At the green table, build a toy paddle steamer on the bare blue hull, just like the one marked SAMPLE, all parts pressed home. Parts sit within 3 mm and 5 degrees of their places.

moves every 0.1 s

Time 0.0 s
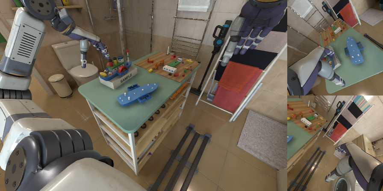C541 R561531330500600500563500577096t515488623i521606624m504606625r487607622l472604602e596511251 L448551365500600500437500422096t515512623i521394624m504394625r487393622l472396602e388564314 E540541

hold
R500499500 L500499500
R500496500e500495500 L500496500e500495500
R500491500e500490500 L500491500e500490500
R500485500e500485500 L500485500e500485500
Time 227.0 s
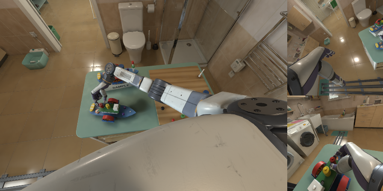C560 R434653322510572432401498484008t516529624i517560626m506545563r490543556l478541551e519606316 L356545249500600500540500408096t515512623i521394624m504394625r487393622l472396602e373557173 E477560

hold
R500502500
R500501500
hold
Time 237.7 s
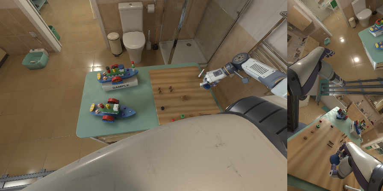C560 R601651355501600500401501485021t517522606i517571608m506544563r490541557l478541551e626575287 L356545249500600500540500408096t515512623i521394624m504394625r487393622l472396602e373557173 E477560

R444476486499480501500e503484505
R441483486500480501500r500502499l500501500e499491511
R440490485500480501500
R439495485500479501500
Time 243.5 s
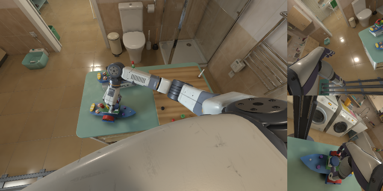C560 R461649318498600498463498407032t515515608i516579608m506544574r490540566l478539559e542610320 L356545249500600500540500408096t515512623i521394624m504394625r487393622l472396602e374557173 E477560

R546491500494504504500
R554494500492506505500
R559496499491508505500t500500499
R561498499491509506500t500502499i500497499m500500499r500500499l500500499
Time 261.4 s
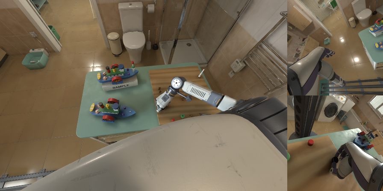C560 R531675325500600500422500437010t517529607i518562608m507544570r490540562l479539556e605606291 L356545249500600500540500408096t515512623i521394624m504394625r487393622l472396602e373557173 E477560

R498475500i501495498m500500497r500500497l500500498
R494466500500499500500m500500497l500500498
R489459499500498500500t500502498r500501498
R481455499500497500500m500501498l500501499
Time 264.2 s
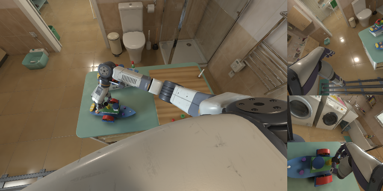C560 R444648319500600499442500419010t518529607i518563608m507545564r490543557l478542551e531610318 L356545249500600500540500408096t515512623i521394624m504394625r487393622l472396602e373557173 E477560

hold
R501502501501500501500
R502503501502500502500
R502505501502500502500
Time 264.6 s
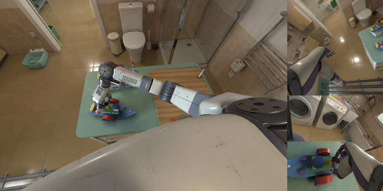C560 R444648319499600500442500419010t518529607i518563608m507545565r490543557l479541552e533611317 L356545249500600500540500408096t515512623i521394624m504394625r487393622l472396602e374557173 E477560

R501505500
R500506500
R500505500
R500506500
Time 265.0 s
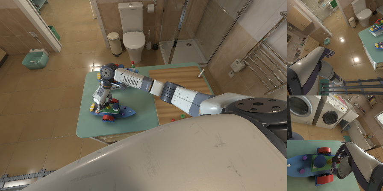C560 R444650319498600502442500419010t518529607i518563608m507545565r490543557l479541552e533611317 L356545249500600500540500408096t515512623i521394624m504394625r487393622l472396602e373557173 E477560

R500506500
hold
hold
hold
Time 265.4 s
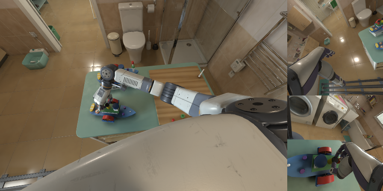C560 R444652319498600502442500419010t518529607i518563608m507545565r490543557l479541552e533612317 L356545249500600500540500408096t515512623i521394624m504394625r487393622l472396602e373557173 E477560

hold
Rt500501499i501496498r500500501
Rt500501500i500499500r500499500
Rt500499500i500501500r500500499
Rt500496501i500503500r500500499
Rt499494500i499506499r500501500
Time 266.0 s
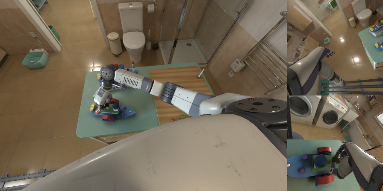C560 R444652319498600502442500419012t518528607i518565608m507545565r490542557l479541552e533612317 L356545249500600500540500408096t515512623i521394624m504394625r487393622l472396602e373557173 E477560

Rt499492501i499508499m500499504r500499504l500498502
Rt499496499i499506500m500499507l501497503
Rt500499499i500502500m500499507l500499505
R500499500m500500505r500500502l500500504
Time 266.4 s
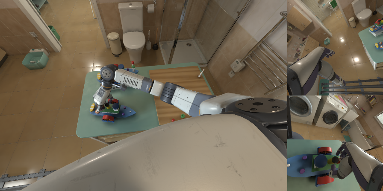C560 R444652319498600502442500419022t517521607i517572608m507543571r490541561l479538555e533612316 L356545249500600500540500408096t515512623i521394624m504394625r487393622l472396602e373557173 E477560

R500493500t500501500r500500502
R503487502500501500500t500505500i500495500m500500502r500499505l500500503
R513485506500503500500
R525487511500505500500i500495500
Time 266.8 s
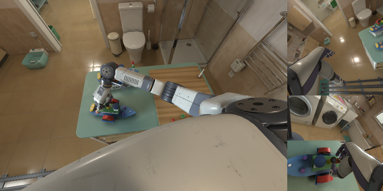C560 R446648320498600502440500420016t517525607i517568608m507543574r490540565l478539559e535611318 L356545249500600500540500408096t515512623i521394624m504394625r487393622l472396602e374557173 E477560

R539490517500508500500t500502500i500497500
R548493522499510500500t500502500
R554496525499513500500
R555498525499514501500t500500499i500498499r500500499
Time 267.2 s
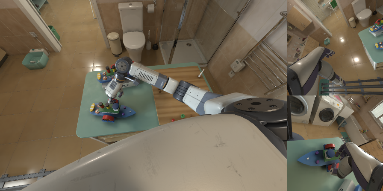C560 R463645328498600501431499428012t517528607i517565608m507543574r490540566l478539560e552612318 L356545249500600500540500408096t515512623i521394624m504394625r487393622l472396602e373557173 E477560

R557498526499516500500t501503498i501495498m500500498r500500498l501500498
R557499525499516500500t500500499i500499500m499500500r499500500l501500500
R557500525499518500500t501501501i500502501r500500501
R557501525499519500500t500499501m500500501l500500501
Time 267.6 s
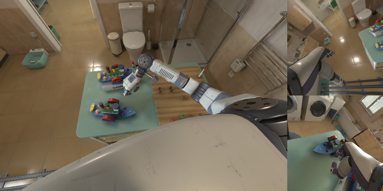C560 R485644338497600501417498445010t517529605i518563607m506543574r490540566l479539559e574611315 L356545249500600500540500408096t515512623i521394624m504394625r487393622l472396602e374557173 E477560

R556500526499520500500t500500501
R557500526499520501500
R556500525499520501500
R557501525500521501500
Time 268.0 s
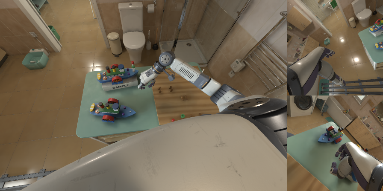C560 R506644348496600500405497469011t517529606i518565608m506543574r490540566l479539560e593606308 L356545249500600500540500408096t515512623i521394624m504394625r487393622l472396602e373557173 E477560

R556500525500521500500
R555500525500522500500
R554500524499521501500
R554501524499521501500
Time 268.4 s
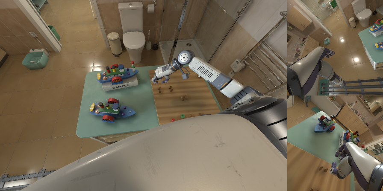C560 R528644358495600501400495498011t517529606i518565608m506543574r490540566l479539560e607598300 L356545249500600500540500408096t515512623i521394624m504394625r487393622l472396602e373557173 E477560

R555501525500521501500
R555500525500522500500
R556500525500522501500e518487483
R556500525500521501500
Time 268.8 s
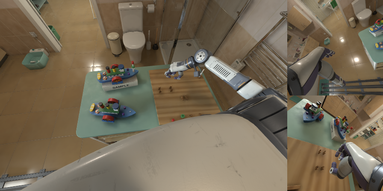C560 R549644368494600502404494526011t517529606i518565608m506543574r490540566l479539560e616591294 L356545249500600500540500408096t515512623i521394624m504394625r487393622l472396602e373557173 E477560

R556501525500520501500
R557500526500520500500
R556501526500519500500
R557500525501519500500
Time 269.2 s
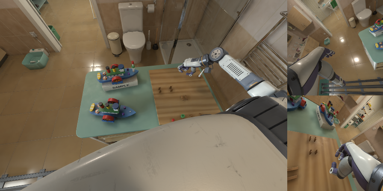C560 R571644378494600503414493551011t517529606i518565608m506543574r490540566l479539560e620589290 L356544249500600500540500408096t515512623i521394624m504394625r487393622l472396602e373557173 E477560

R557501525501518500500
R556502525501517500500
R553503524500515500500
R550504523500513500500
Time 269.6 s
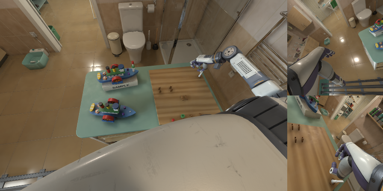C560 R592645388494600505428492569011t517529606i518565608m506543574r490540566l479539560e619588291 L356544249500600500540500408096t515512623i521394624m504394625r487393622l472396602e373557173 E477560

R544506520500510500500
R538507518500508500500
R530509514501506500500
R523510511501505499500
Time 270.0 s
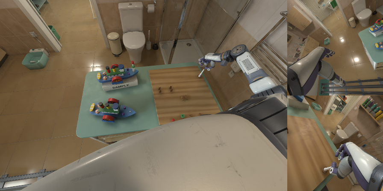C560 R606647394493600506436491576011t517529606i518565608m506543574r490540566l479539560e616589296 L356544249500600500540500408096t515512623i521394624m504394625r487393622l472396602e373557173 E477560

R514511506500504499500
R507509504
R503506501
hold
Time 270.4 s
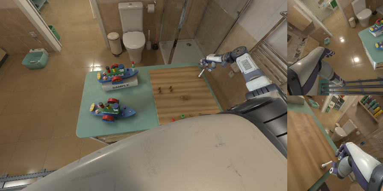C560 R611651397494600506439492579011t517529606i518565608m506543574r490540566l479539560e614591299 L356544249500600500540500408096t515512623i521394624m504394625r487393622l472396602e373557173 E477560

hold
hold
R500503500
R500506500
R500510500501500500500
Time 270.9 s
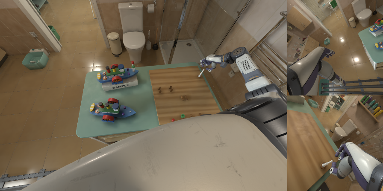C560 R611652397494600506439492579011t517529606i518565608m506543574r490540566l479539560e613591299 L356544249500600500540500408096t515512623i521394624m504394625r487393622l472396602e373557173 E477560

R500512500
R499513500
R500512500
R500510500
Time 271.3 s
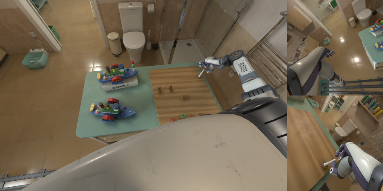C560 R611656397494600507439491579011t517529606i518565608m506543574r490540566l479539560e611594300 L356544249500600500540500408096t515512623i521394624m504394625r487393622l472396602e373557173 E477560

R500507500
R500504500
hold
hold
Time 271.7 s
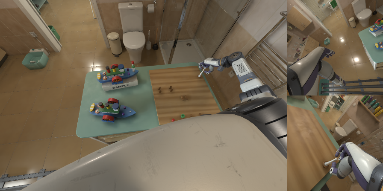C560 R611659397494600507439491579011t517529606i518565608m506543574r490540566l479539560e610594300 L356544249500600500540500408096t515512623i521394624m504394625r487393622l472396602e373557173 E477560

Rt500505500i500495500
hold
Ri500495500
Ri501495500
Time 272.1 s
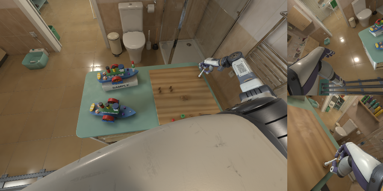C560 R611658397494600507439491579004t517534607i518560608m506543574r490540566l479539560e610594300 L356544249500600500540500408096t515512623i521394624m504394625r487393622l472396602e373557173 E477560

Rt500501500i501495500
Rt500501500i501495500
Rt500502500i500495500
Rt500503500i500495500
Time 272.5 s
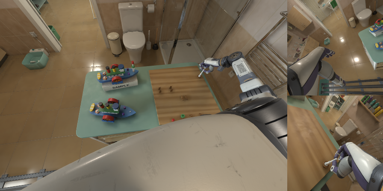C560 R611658397494600507439491579000t517535607i519555609m507543574r490540566l479539560e610594300 L356544249500600500540500408096t515512623i521394624m504394625r487393622l472396602e373557173 E477560

Rt500499500i500499500
Rt500501498i500498498m500500499r500500499l500500499
Rt501503497i501497497m500500497r500500497l501500497
hold
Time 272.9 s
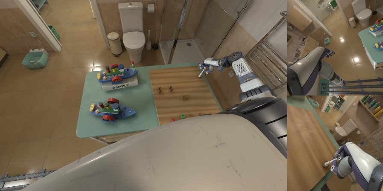C560 R611658397494600507439491579000t518535606i519554607m507543572r490540564l479539558e610594300 L356544249500600500540500408096t515512623i521394624m504394625r487393622l472396602e373557173 E477560

Rt501504499i501496499m500500497r500500497
Rm500500497r500500497l500500497
Rm500500497
Ri500496498m500500497r500500497
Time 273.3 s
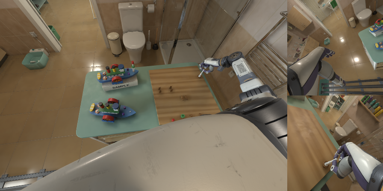C560 R611658397494600507439491579000t518536606i519553608m507543568r490540561l479539555e610594300 L356544249500600500540500408096t515512623i521394624m504394625r487393622l472396602e373557173 E477560

R500497500t500504498m500500497r500500497l500501498
R500491500
R497482498500499500500e511489494
R492475495500496500500m500501498r499501499l500501499
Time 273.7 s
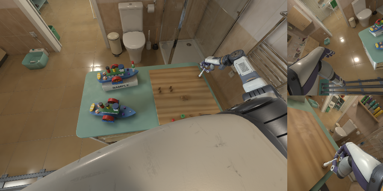C560 R611654396494600507439491578000t518536606i519553608m507543566r490540559l479540553e612593299 L356545249500600500540500408096t515512623i521394624m504394625r487393622l472396602e373557173 E477560

R481472488500493500500
R468475481500490500500
R457480475500487500500r500502499
R451487471499484501500
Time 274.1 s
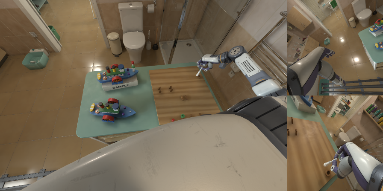C560 R601646390494600507430491571000t518536606i519553608m507544564r490541558l478541552e619588292 L356545249500600500540500408096t515512623i521394624m504394625r487393622l472396602e373557173 E477560

R448491469499482501500
R447495469500480501500e505499489
R447497469500479500500
R449499470500479500500
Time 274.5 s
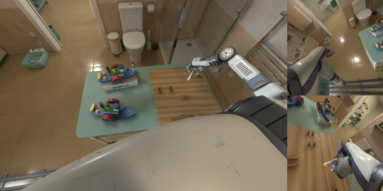C560 R578643377493600505413491548000t518536606i519553608m507544564r490543557l478541552e621587287 L356545249500600500540500408096t515512623i521394624m504394625r487393622l472396602e373557173 E477560

R451500471499479501500
R452501472499479501500
R453500473500478501500
R454500474500478501500
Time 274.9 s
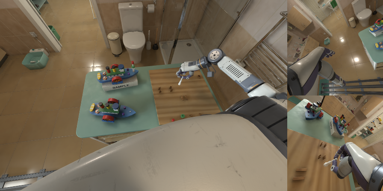C560 R562643367492600503403491525000t518536606i519553608m507544564r490543557l478541552e620589288 L356545249500600500540500408096t515512623i521394624m504394625r487393622l472396602e373557173 E477560

R455500474500479501500
R455500474499479500500
R456500474500479500500
R455499474500478500500
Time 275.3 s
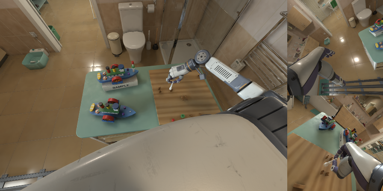C560 R542643355491600500401491493000t518536606i519553608m507544564r490543557l478541552e616593292 L356545249500600500540500408096t515512623i521394624m504394625r487393622l472396602e373557173 E477560

R455500474500479501500
R455500474499479501500
R454500473499479500500
R453499473500479500500
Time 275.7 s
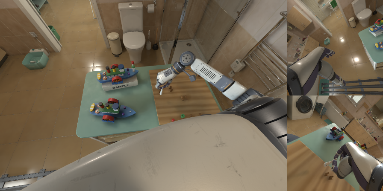C560 R525643344492600497407491465000t518536606i519553608m507544564r490543557l478541552e607599299 L356545249500600500540500408096t515512623i521394624m504394625r487393622l472396602e373557173 E477560

R451500472500479500500
R450500471500479500500
R448500470500479500500
R447500469500480501500
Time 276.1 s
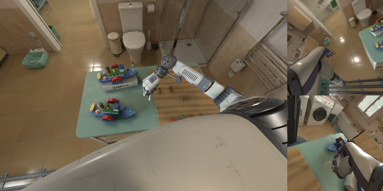C560 R505643333493600495420491441000t518536606i519553608m507544564r490543557l478541552e594607306 L356545249500600500540500408096t515512623i521394624m504394625r487393622l472396602e373557173 E477560

R448501470499481501500
R450502471499483500500
R454503474500486500500
R460504477500489500500
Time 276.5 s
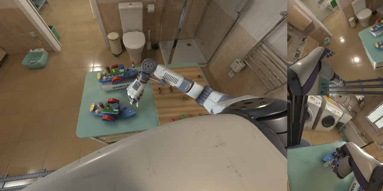C560 R487644322494600493435491425000t518536606i519553608m507544564r490543557l478541552e576613311 L356545249500600500540500408096t515512623i521394624m504394625r487393622l472396602e374557173 E477560

R467505480500491500500
R474507484500493500500
R481508488500496501500
R489509493500498501500
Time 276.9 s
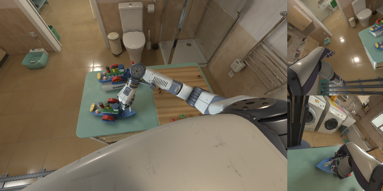C560 R477647316495600493441491420000t518536606i519553608m507544564r490543557l478541552e565615312 L356545249500600500540500408096t515512623i521394624m504394625r487393622l472396602e374557173 E477560

R496508497
hold
hold
Rt500503499i501496497
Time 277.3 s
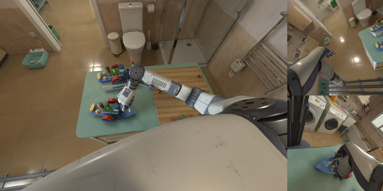C560 R477649316494600493442491419000t518536606i519553608m507544564r490543557l478541552e564616312 L356545249500600500540500408096t515512623i521394624m504394625r487393622l472396602e373557173 E477560

hold
hold
R499502501499500500500
R499504502498500501500
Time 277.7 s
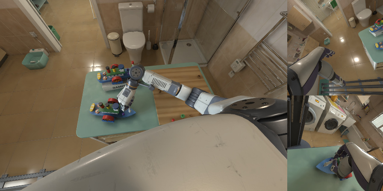C560 R477649316494600492442490419000t518535606i519553608m507544564r490543557l478541552e564616312 L356545249500600500540500408096t515512623i521394624m504394625r487393622l472396602e373557173 E477560

R499505502
R500505501
R500505500
R500505500
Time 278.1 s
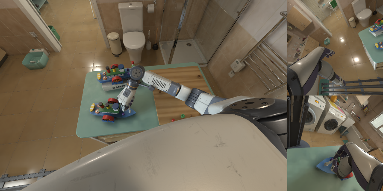C560 R477651316494599491442489420000t518535606i519553608m507544564r490543557l478541552e564616311 L356545249500600500540500408096t515512623i521394624m504394625r487393622l472396602e373557173 E477560

R500505500
R500505500
hold
hold
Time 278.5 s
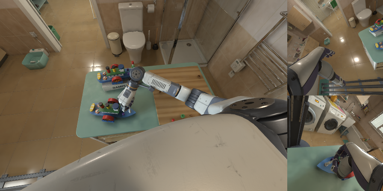C560 R476653316494599491442489420000t518535606i519553607m507544564r490543557l478541552e564617311 L356545249500600500540500408096t515512623i521394624m504394625r487393622l472396602e373557173 E477560

hold
Rt500502499i500498499
Rt500501500i500499500
Rt500498500i500502500
Rt500495500i500504500
Rt500491501i499511499m500500502r500500502l500500502
Ri499511499m500499506r500498504l500499504
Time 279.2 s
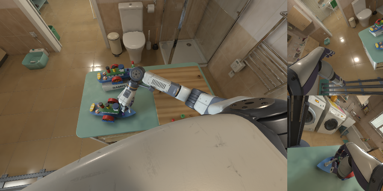C560 R477653316494599491442489420009t517529607i518560607m507544565r490542558l478541553e564617311 L356545249500600500540500408096t515512623i521394624m504394625r487393622l472396602e373557173 E477560

Rt500499500i499507500m500499507r500500504
Rm500500506r500498506l500500503
R500497500m500500504l500500502
R500492500
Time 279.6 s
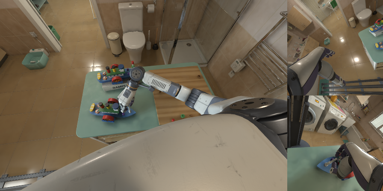C560 R477652316494599491442489420010t518529606i518565608m507543573r490540565l478540557e564617311 L356545249500600500540500408096t515512623i521394624m504394625r487393622l472396602e373557173 E477560

R499486500501500499500r500500502l501500502
R499483500502500498500m499500501
R500485500504500497500l501500501
R500490499506500496500l500499501
